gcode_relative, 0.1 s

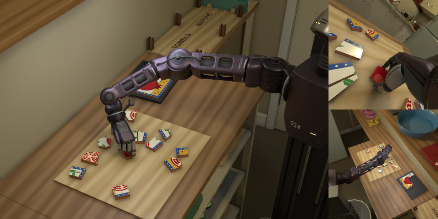R 432 -474 26, 0 1 -100, 27 96 1, 31, tips 13 9 105, 13 69 105, 6 36 63, -8 34 55, -18 33 50. Base. Camera 1232 467 1138, -57 -55 -60, -70 72 1

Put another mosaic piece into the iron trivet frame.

G91 G1 X0.0 Y0.0 Z0.0 A0.0 B0.0 C0.0 S25.0
M100 (thumb) 0.0 1.8 0.0
M100 (index) 0.0 -0.9 0.0
